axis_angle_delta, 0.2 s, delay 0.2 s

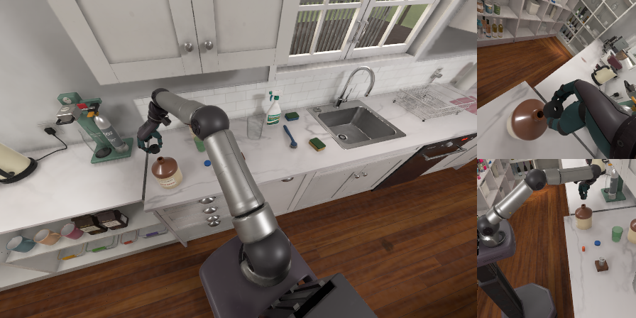R 683 167 263, 0 0 -100, -3 100 0, 34, tips 15 23 124, 24 72 125, 6 71 125, -10 43 56, -22 42 51. Base. Camera 10 115 834, 56 -33 -76, -51 -86 0

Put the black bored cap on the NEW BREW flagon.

position: -0.2 -0.1 -5.2; rotation: -0.72 -0.69 0.08 0.4; gripper: 1.9; thumb: 0.3 2.7 -0.8; index: -0.2 -1.5 -0.4; middle: -0.1 -1.2 -0.4; ring: 0.0 0.0 0.0; little: 0.0 0.0 0.0
